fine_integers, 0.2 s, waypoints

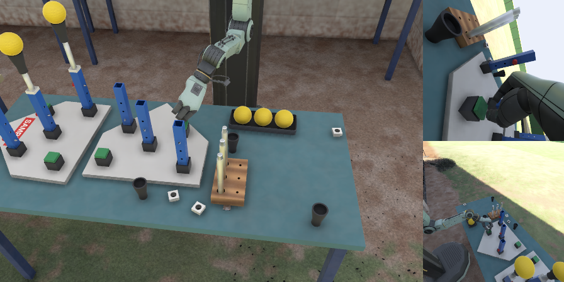R 505 -306 102, -10 -56 -83, 96 -26 6, 0, tips 19 43 149, 21 71 150, 8 52 89, -13 49 80. Base. Camera 1535 -266 991, -71 5 -71, 10 99 -3
50528,-30617,10204,21341,16037,-6070,0,1911,4314,14866,2132,7070,15004,836,5250,8901,-1343,4853,7979,0,0,0

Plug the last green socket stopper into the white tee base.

50186,-30098,9881,21339,16043,-6072,0,1912,4700,14864,2131,6682,15003,834,5252,8915,-1340,4793,7931,13,0,-1
